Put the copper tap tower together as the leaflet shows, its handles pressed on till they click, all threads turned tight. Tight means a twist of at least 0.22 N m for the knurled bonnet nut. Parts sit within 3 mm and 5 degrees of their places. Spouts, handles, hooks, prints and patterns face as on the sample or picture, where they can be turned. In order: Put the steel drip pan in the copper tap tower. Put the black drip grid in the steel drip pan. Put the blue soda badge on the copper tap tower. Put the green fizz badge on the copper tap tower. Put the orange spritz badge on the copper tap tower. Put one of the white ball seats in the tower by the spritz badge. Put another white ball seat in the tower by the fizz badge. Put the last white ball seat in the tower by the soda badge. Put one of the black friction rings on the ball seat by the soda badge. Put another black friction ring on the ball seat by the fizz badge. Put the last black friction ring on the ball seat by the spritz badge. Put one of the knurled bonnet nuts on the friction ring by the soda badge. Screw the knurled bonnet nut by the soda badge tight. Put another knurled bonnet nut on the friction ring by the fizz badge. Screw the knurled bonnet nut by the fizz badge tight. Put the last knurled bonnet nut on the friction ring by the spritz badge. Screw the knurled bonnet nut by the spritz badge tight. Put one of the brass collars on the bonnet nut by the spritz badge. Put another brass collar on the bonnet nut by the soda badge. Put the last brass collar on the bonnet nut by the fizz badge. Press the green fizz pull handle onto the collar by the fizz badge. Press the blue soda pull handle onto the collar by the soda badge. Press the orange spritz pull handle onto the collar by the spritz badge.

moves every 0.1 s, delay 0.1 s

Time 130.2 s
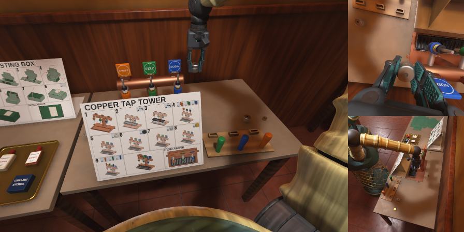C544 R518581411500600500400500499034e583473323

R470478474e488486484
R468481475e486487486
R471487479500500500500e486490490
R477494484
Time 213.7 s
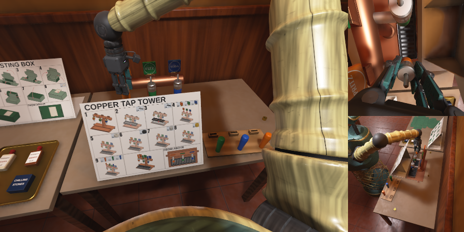C544 R445596388499600500462499407033e551492352

R500500500500553499500e481477479
R500500500500553500500
R501500500500553500500
R501500500500553500500e475479475
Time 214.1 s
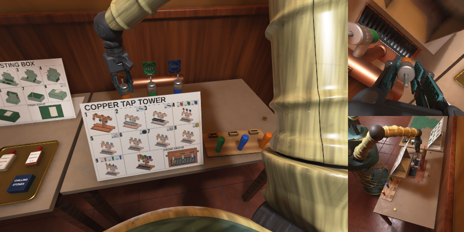C545 R445596388499600500407499463033e542482342

R501500500500553499500
R501500500500553499500e470481473
R501500500500553500500
R501500500500553500500
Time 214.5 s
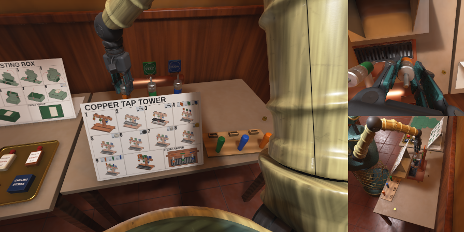C545 R445596388499600499409500541033e530474330

R501500500500554499500e465487470
R501500500500554499500
R501499500500553499500
R501499500500553499500e462494470
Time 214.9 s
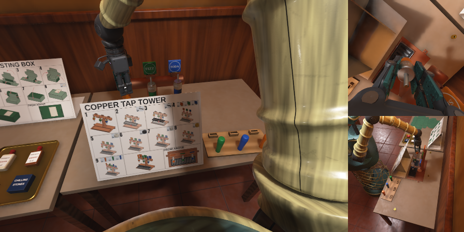C545 R445596388499600499467500594033e515469317

R501499500500553499500
R501499500500553499500e461500471
R501499500499551499500
R501499500499541499500
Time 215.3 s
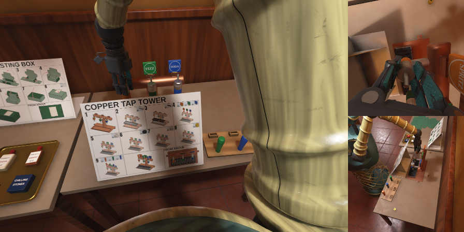C545 R445596388499600500544501590033e500468305

R501499500499528499500
R501498500500514499500
R501498500500504499500
hold
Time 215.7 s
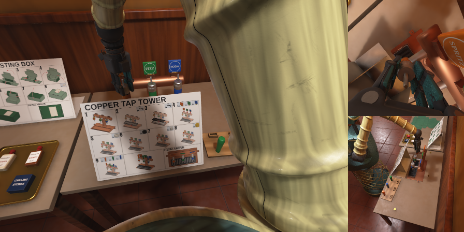C545 R445597387499600500566501575033e494469300

hold
R501498500500500499517
hold
hold
hold
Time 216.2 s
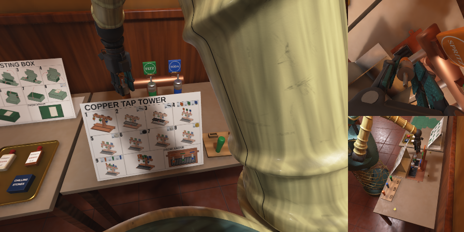C545 R445596388499600500567500574051e493469300

R499501500500487500500
R500501500500466500500e527496520
R501501500500451500500
R501501500500447500500e539499529
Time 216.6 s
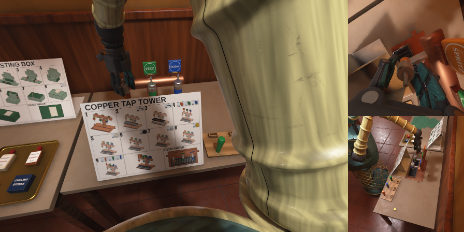C545 R445596388500600500538500592050e502468307

R499500499500447499500
R499499499500447500500e538504530
R500500500499447500500
R500501500499447500500e537509532
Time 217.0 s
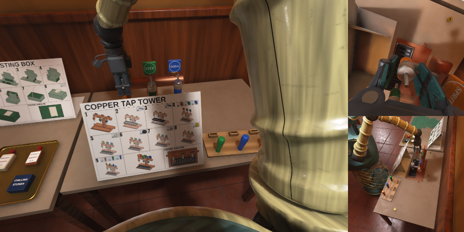C544 R445596388500600500460500591050e518470320

R499500500500447500500
R499500499500448500500e534513530
R500500499500448500500
R500501500500447500500
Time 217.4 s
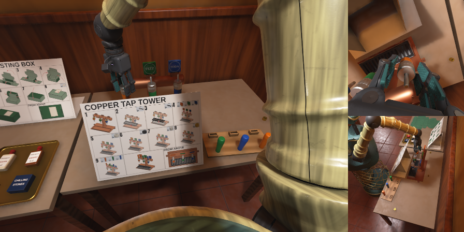C544 R445596388500600500406500535050e533475333

R499500500500447500500e530521529
R500500499499447500500
R501500500499447500500
R500500500500448500500e523523524
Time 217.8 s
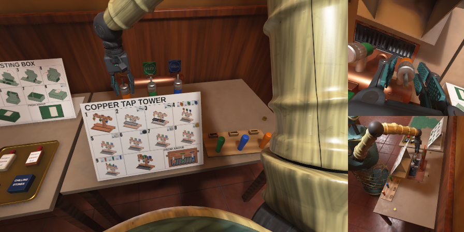C545 R445596388500600499410500456050e545484344

R498500499500448500500
R499501500500447500500
R500500500500447500500e518525521
R500500499500447500500
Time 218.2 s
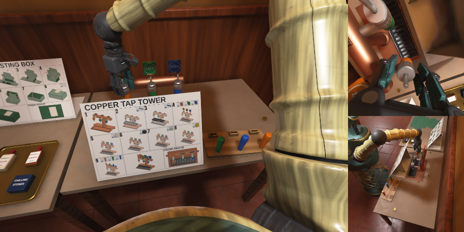C545 R445596388500600500469500405050e553494354

R500501500500447500500
R499500500500447500500e512524517
R499500499500447500500
R500501500499447500500e510523515
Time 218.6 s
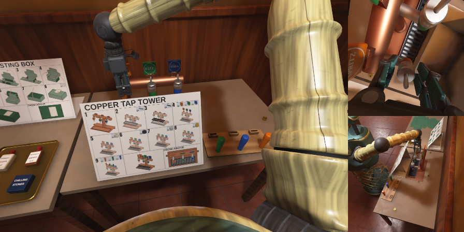C545 R445596388500600500547500411050e559504361

R500500499500447500500
R499500499500447500500e508522513
R500500499500454500500
R500500501500465500500
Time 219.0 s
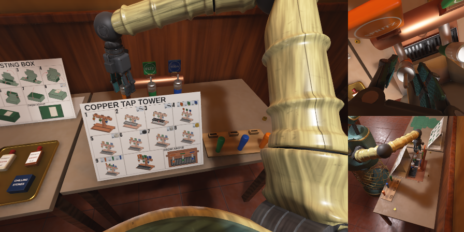C545 R445596387500600499596500471050e562513367

R499499500500479500500
R499500499500491500500
hold
hold
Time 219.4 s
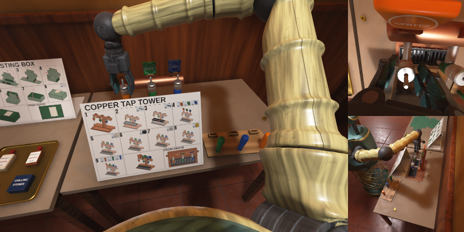C545 R445596388500600499600500498050e562515367

R500499499500501500460
R500499499500500500460
R500500500500500500460
R500500500500500500490e500503501
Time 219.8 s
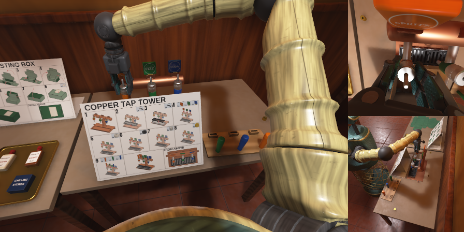C545 R445596388499600499600501497034e562515367

R500500500500500500490e500503501
R500500500500500500490e500501501
Re499500501
hold
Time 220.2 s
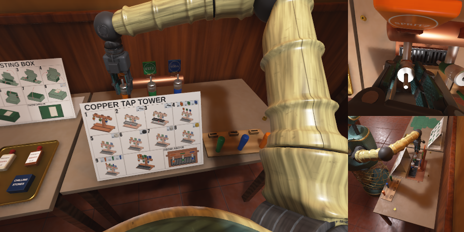C545 R445596388500600499600500497034e563515368

hold
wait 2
R500500500500522500500
R500500500500545500500e494484491
R500500500500553500500
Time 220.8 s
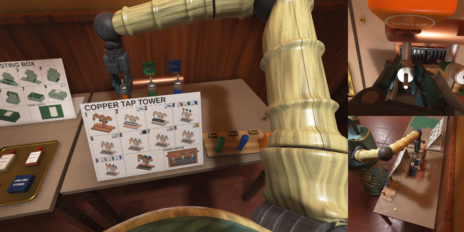C545 R445596388499600499597500475034e561512366

R500500500500553500500e492480488
R500500500500554499500
R500500500500554499500e489478486
R500500500500553499500
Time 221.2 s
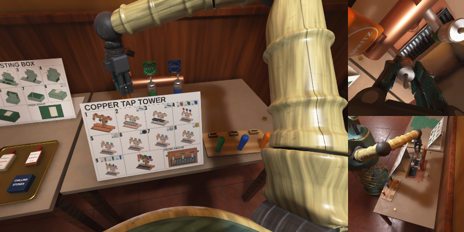C545 R445596388499600499549500413034e558503360

R500500500500553499500e487478485
R500500500500553499500
R500500500500553499500e484476481
R500500500500553500500
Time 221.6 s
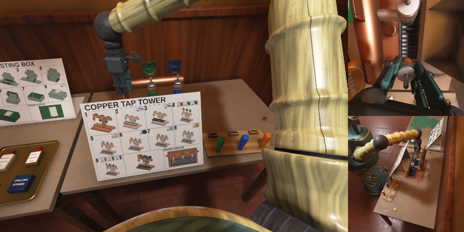C545 R445596388499600499471499404033e552493353

R500500500500554500500e481476478
R500500500500554499500
R500500500500553499500e477477476
R500500500500553499500
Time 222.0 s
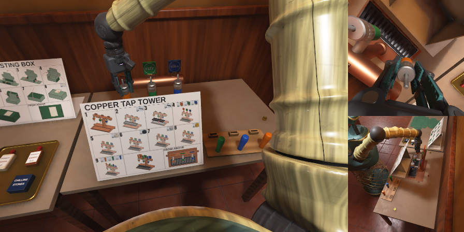C545 R445596388499600499411499455033e543483343

R501499500500553499500e473479473
R501499500500553499500
R501499500500553499500e469481471
R501499500501553499500
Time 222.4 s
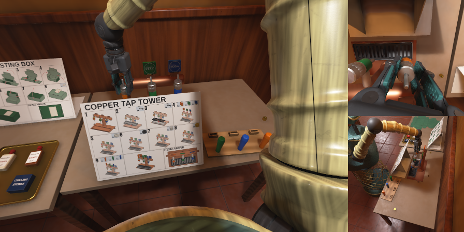C545 R445596388499600499405499533033e531474331

R501499500501553499500e465485469
R501499500500553498500
R501499500500553499500e462491469
R501499500500553498500
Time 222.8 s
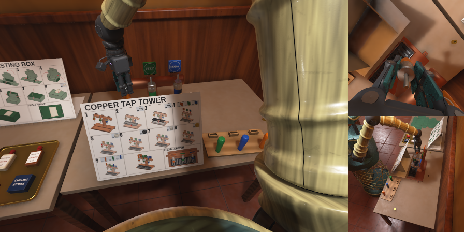C545 R445597388499600499458500591033e517469319

R501498500500553498500e460496469
R501498500500553498500
R501498500500551499500e462501471
R501498500500541499500
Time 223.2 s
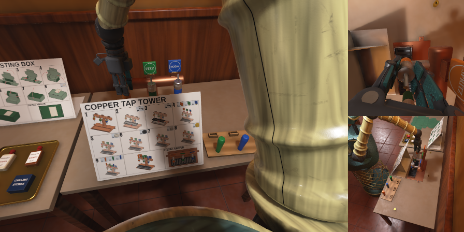C545 R445597388499600500536501593033e501468306

R501498500500528499500
R501498500500515499500
hold
hold
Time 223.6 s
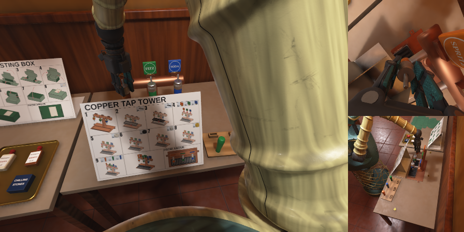C545 R445597388499600500567501574033e495469302

R501498500500499499517
hold
hold
hold
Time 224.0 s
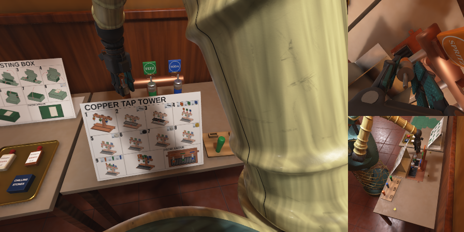C545 R445596388499600500567500574051e494469301

R499500499500496500500
R500500499500477500500e518497513
R501500500500457500500
R501501501500449500500e538498529
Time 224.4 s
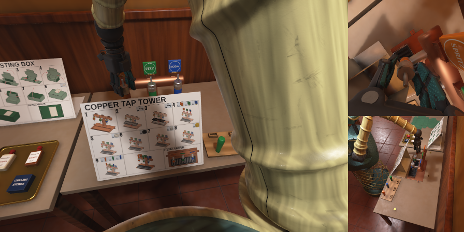C544 R445596388500600500548500588050e501468306

R499501500500448500500
R499500499500447500500e538503530
R500499499500447500500
R500500500499447500500e536509531
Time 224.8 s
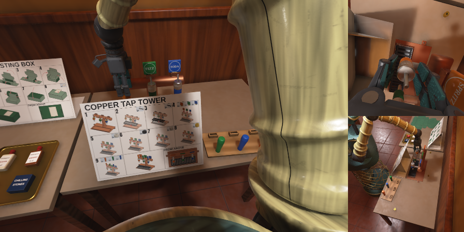C545 R445597388500600500470500595050e517469319

R500500500500447500500
R500501500500448500500e534513530
R500500499500448500500
R499500500500447500500e532518530
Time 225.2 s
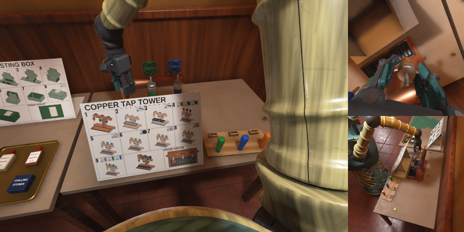C545 R445597388500600500411500545050e532475332

R499500500500447500500
R500500500500448500500e528522528
R500500500500448500500
R500501500500447500500
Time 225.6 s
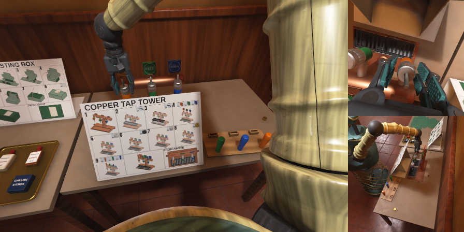C545 R445596388500600500405500467050e544484344

R499501499500447500500e521524524
R499500499500447500500
R500500500500448500500e518525522
R500500500500448500500
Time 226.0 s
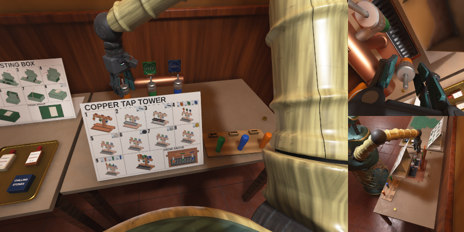C545 R445596388499600500458500409050e553494354

R499500500500447500500e514524518
R499500499500447499500
R500501499500447499500e511524516
R500501499500447500500
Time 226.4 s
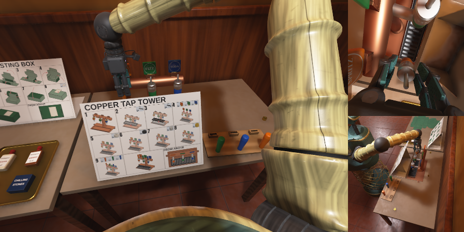C545 R445596388500600500536500407050e558504361

R500500500499447500500e510522514
R499499500500448500500
R499500500500450500500e507520511
R500501499500459500500
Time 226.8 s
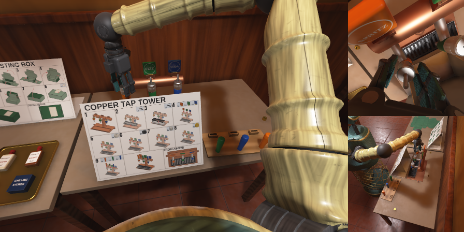C545 R445597388500600500592500460050e562513366

R501501500500472500500
R500500499500485500500
R499499499
hold
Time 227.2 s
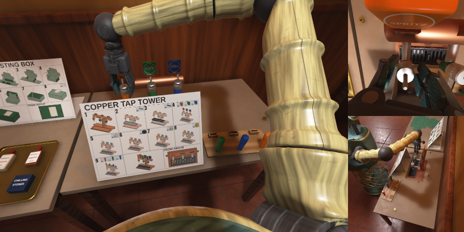C545 R445597388500600500600500495050e563515368

R500500500500501500460
R500500500500500500460
R499499500500500500460
R500499500500500500465
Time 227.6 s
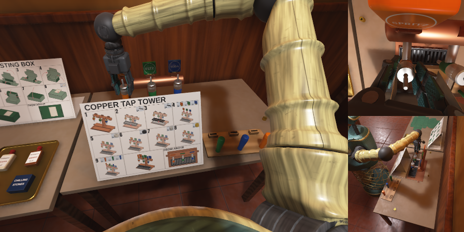C545 R445597388500600500600500495034e562515368

hold
hold
R500500499500522500500e498494497
R500500499500545500500
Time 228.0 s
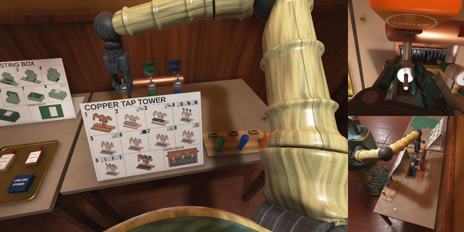C545 R445597388500600499598500482034e562514367

R500500499500553500500e493481490
R500500500500553500500
R500500500500553500500e492480488
R500500500500552500500
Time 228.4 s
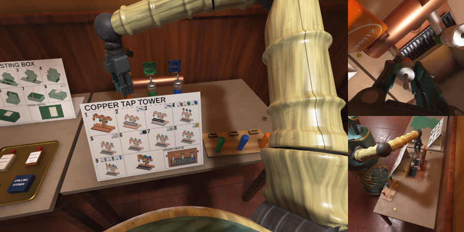C545 R445597388500600499556500417034e559506362

R500500500500552500500e490479486
R500500500500553500500
R500500500500553500500e487477483
R500499500500553500500
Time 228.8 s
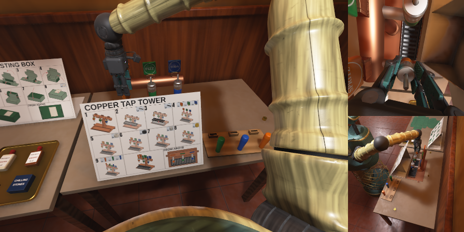C545 R445597388499600500480500402034e554496356

R500499500500553500500e484477481
R500499500500553500500
R500499500500552500500e480478478
R500499500500552500500
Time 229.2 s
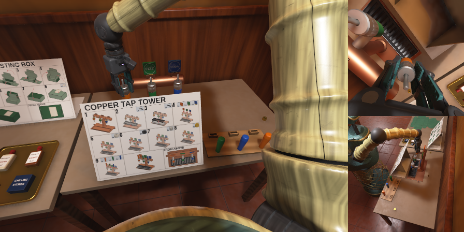C545 R445597388499600500416499445034e546486346

R500499500500553500500e476478476
R501499500500553500500
R501499500500552500500e473480473
R501499500500551500500
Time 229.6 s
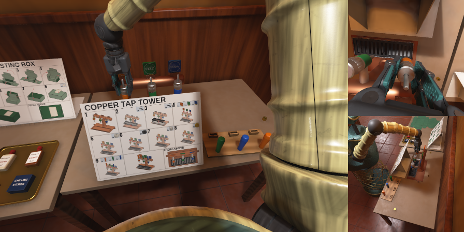C545 R445597388499600499402500521034e535477336

R501499500500541499500e476487478
R501499500500529499500
R501499500500517500500
hold
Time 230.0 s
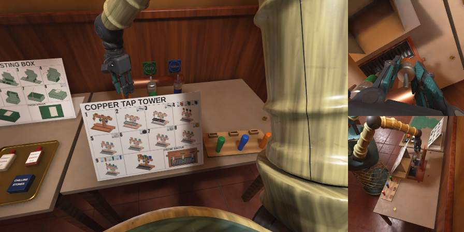C545 R445597388500600500419500559034e528473329

hold
R501499500500504500516
hold
hold
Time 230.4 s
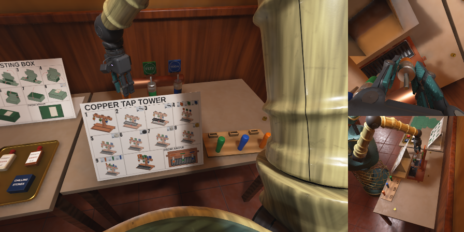C545 R445597388500600500421500562051e528473328

hold
hold
hold
hold
R500489500
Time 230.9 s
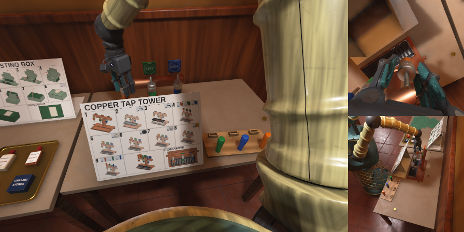C545 R445597388500600500422500562050e528473328

R500477500
R500464499e511491490
R499458499e512491489
R496464502500498500500
